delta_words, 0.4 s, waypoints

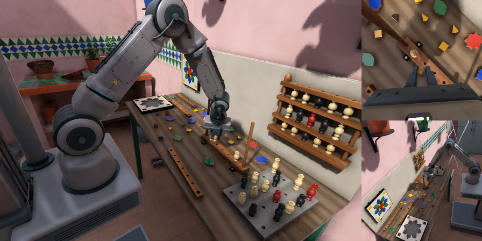R 169 486 734, 7 94 32, 98 1 -22, 21. Base. Camera 564, 0 48 88, 100 -1 0

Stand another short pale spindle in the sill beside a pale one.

R right 13 down 10 away 12 tipaway 0 close 21 B500500500
